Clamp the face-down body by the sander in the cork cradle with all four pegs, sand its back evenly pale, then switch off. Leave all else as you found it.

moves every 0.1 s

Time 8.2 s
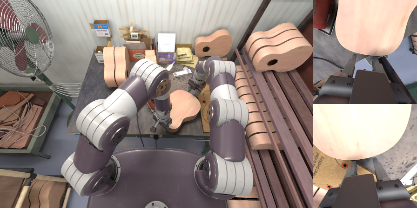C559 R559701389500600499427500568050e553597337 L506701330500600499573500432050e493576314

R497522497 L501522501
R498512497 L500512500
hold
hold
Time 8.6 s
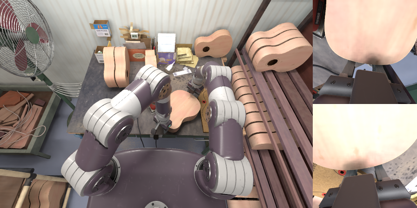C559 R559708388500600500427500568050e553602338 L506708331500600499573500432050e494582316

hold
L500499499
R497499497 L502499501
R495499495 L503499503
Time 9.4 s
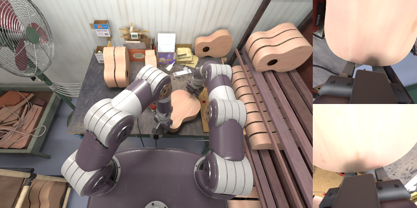C559 R558707387501600502426500567050e552599338 L507708331499600499574500432050e494583316

R494491493 L506489507
R494481493 L505478506
R492468491 L503465504
R490458490 L500456503
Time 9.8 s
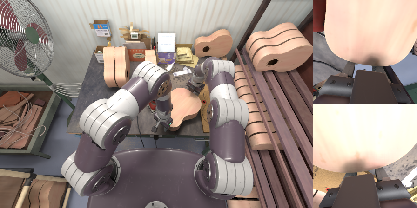C559 R557700387501600502426500567050e552592336 L506700331500600499574500432050e492576313

R489452491 L499451503
R489451491 L499449503
R489451491 L498448503
R489452491 L498449503
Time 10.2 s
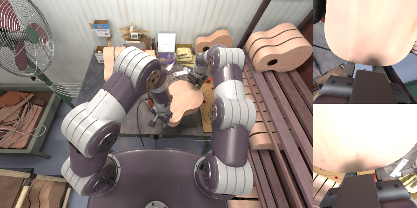C559 R555680386501600502426499567050e550577332 L504680330500600500574500432050e486559306

R493457488498505502500 L494454506500505500500
R497465484498509502500 L490462511500510500500
R501479478498514501500 L486477517500515500500
R504492473498518501500 L484491522500518499500
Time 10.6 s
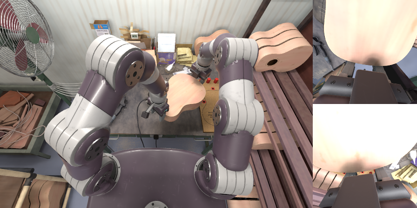C559 R556665382501600502435499576050e550565326 L498666333500600499565500424050e477549302

R504499470498520502500 L484497526501520499500
R501500469497519502500 L486497527501520500500
R498500467497519502500 L488498527502519500500
R496500465497519502500 L490498528502519500500
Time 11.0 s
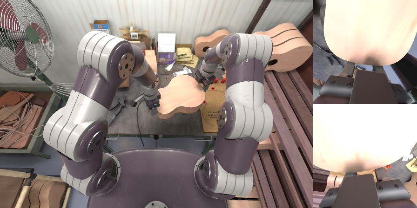C559 R559665372501600503460498591050e552559320 L490666341501600498540498408050e472550306

R494499465497519502500 L492496529502519501500
R492499466497518502500 L494496531502519501500
R489500465497518502500 L497497530502518501500
R487500466497517502500 L499499529502517500500
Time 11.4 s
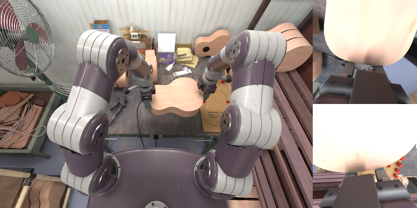C559 R560665362501600503485497599050e553553314 L485665351501600498514498401050e469553312

R485499465497517502500 L501498529503517500500
R483498467497516502500 L503497529503517501500
R481499467498516502500 L506497528503517501500
R479499468498516502500 L508498526502516500500
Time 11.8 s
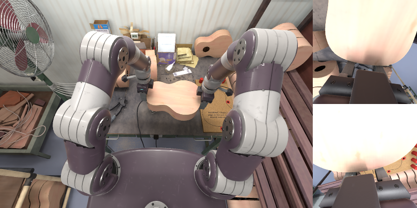C559 R557665349501600502515498599051e551549308 L482665362500600499484499401051e468557317

R477499469498516502500 L510498525502516500500
R477499473499515502500 L512498523502516500500
R475498475500515501500 L513499521501516500500
R474498476500516501500 L514499519501516500500
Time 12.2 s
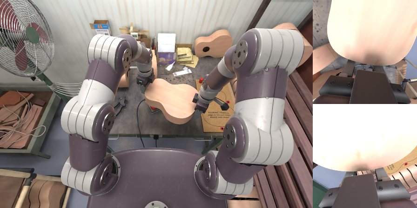C559 R550666335501600500546499589050e548545303 L484665374499600499454499411050e469562322

R472498478500516501500 L516500517501516499500
R473498481500515501500 L517500515501516499500
R474497485500513501500 L516500511501514499500
R475497488500511501500 L513499507501511500500
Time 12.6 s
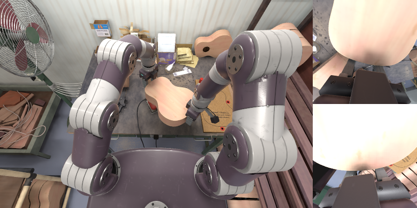C559 R541666325500600500567500574050e542543298 L488665382500600500432500427050e471568326

R478497492500508501500 L509498503501508500500
R482499496501505501500 L507500500500505500500
R488499501 L504500497
L504501496500499499500
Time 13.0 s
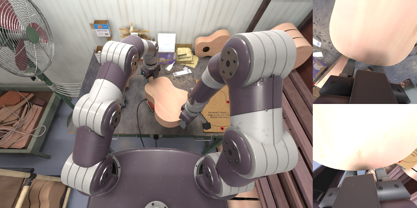C559 R535666321500600500576500565050e539543297 L490665384499600500424500434050e472570327

R496497505
hold
R496496505 L503499494
B500499499
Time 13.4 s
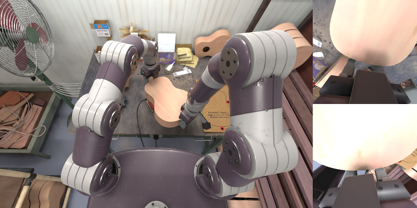C559 R535666321500600499576501565050e539543297 L490665384500600501424500435050e472570327

R496497505 B501498496
B502497493
B503496491
B504494489
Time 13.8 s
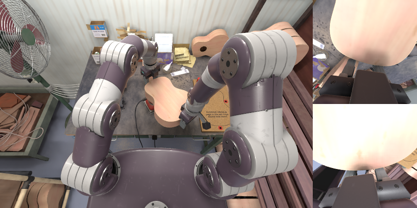C559 R535666321500600499576501565050e539543297 L490665385500600501424501435050e472570327

B504493487
B504492485
B505491484
L504500494 B505491483
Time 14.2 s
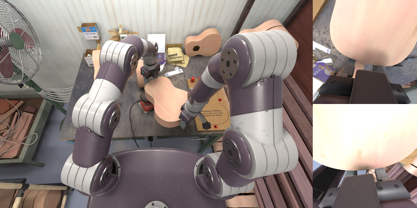C559 R535666321500600499576501566050e539543297 L490665385500600501424501435050e472570327

B505491483
B505491483
B505492483
B504493485
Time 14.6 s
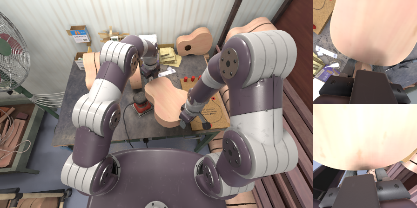C559 R535666321499600499576501565050e539543296 L490665384500600501424500435050e472570327

B504493486
B504493488
B503495490
B502497493
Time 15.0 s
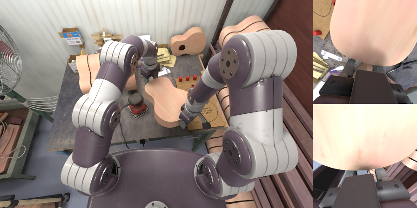C559 R535666321499600499576501565050e538543296 L490665384500600501424500435050e471570327

B501498496
hold
B501499498
B501498496
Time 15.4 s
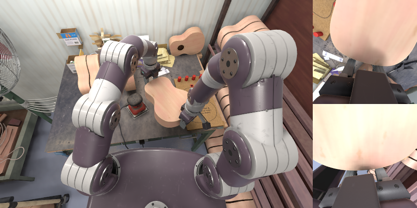C559 R535666321500600499576501565050e539543297 L490665385500600501424501435050e472570327

B502496493
B503495491
B504494489
B504493487
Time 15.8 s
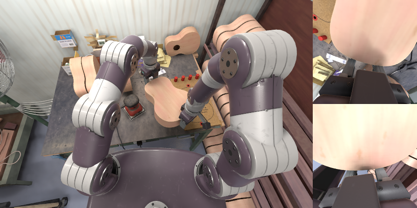C559 R535666321500600499576501565050e538543296 L490665385500600501424501435050e471570327

B504492485
B505492483
B505491483
B505491483
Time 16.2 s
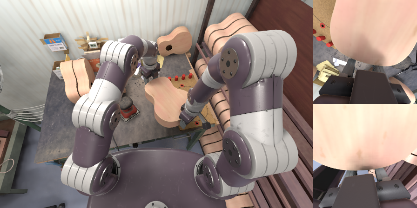C559 R535666321500600499576501565050e538543296 L490665384500600501424501435050e471570327

B505491483
B505492483
B504492485
B504493487
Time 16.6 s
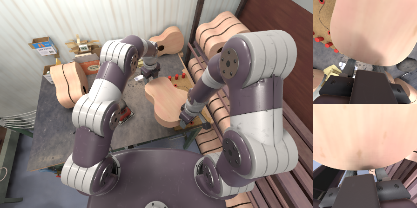C559 R535666321499600499576501565050e539543296 L490665384500600501424501435050e472570327

B503494489
B503495490
B502497493
B501498496
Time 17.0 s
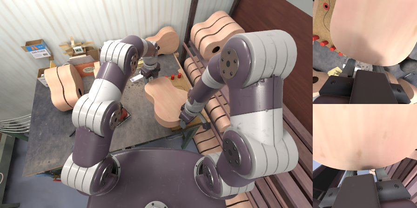C559 R535666321499600499576501565050e539543296 L490665384500600501424501435050e472570327

hold
B501499498
B502498496
B502496493
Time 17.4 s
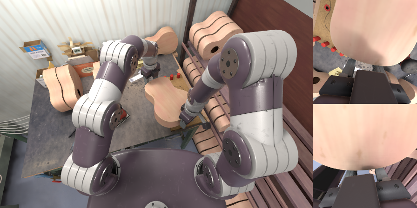C559 R535666321500600499576501565050e540543297 L490665385500600501424501435050e472570328

B503495490
B504494488
B504493486
B504492485
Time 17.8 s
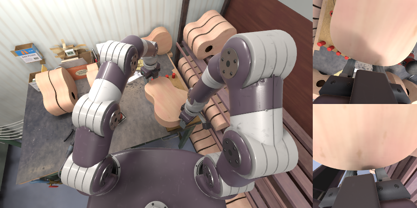C559 R535666321500600499576501565050e538543296 L490665384500600501424501435050e471570327

B505492484
B505491483
B505491483
B505491483
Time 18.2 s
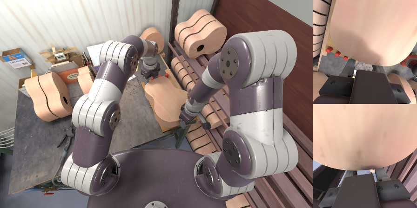C559 R535666321499600499576501565050e538543296 L490665384500600501424501435050e471570327

B505492484
B504492485
B504493487
B503494489
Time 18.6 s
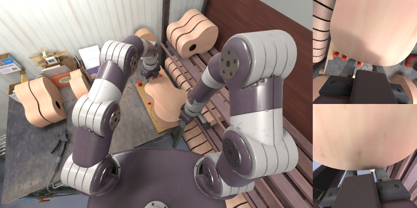C559 R535666321499600499576501565050e538543296 L490665384500600501424501435050e471570327

B503496491
B502497493
hold
B500499498
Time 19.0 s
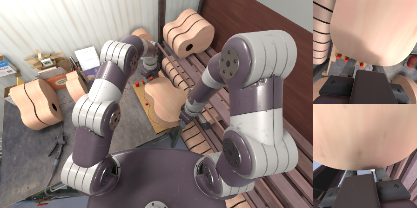C559 R535666321499600499576501565050e539543296 L490665384500600501424501435050e472570327

B501499498
B502497495
B502496493
B503495490
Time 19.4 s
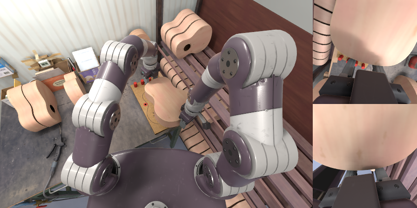C559 R535666321500600499576501565050e539543296 L490665385500600501424501435050e472570327

B504494488
B504493486
B504492485
B505491484
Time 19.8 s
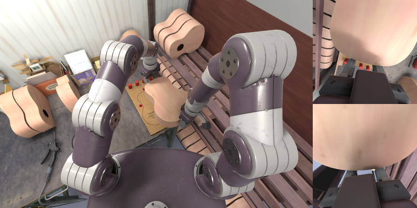C559 R535666321500600499576501565050e539543297 L490665385500600501424501435050e471570327

B505491483
B505491482
B505491483
B505492484
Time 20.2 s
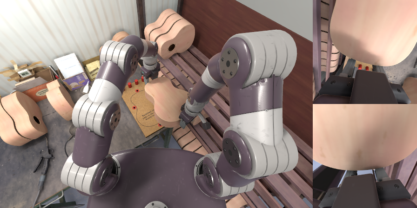C559 R535666321499600499576501566050e538543296 L490665384500600501424501435050e471570327

B504492485
B504493486
B504494489
B503495491
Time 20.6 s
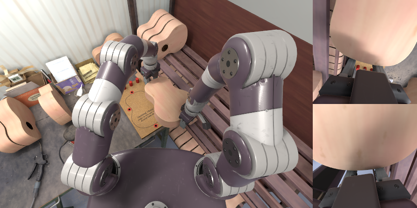C559 R535666321499600499576501566050e538543296 L490665384500600501424501435050e471570327

B502497493
B501498496
B500499498
B501498496
